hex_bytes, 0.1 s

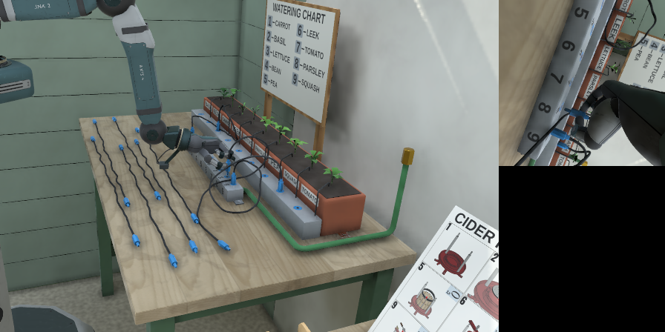R -18 532 1248, 78 40 -49, 55 -7 83, 2, tips 18 34 106, 19 57 108, 6 45 62. Base. Camera 1427, 2 39 92, 100 -6 0

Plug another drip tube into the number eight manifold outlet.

800800800800800800FFF800800800800800800800800800800800800
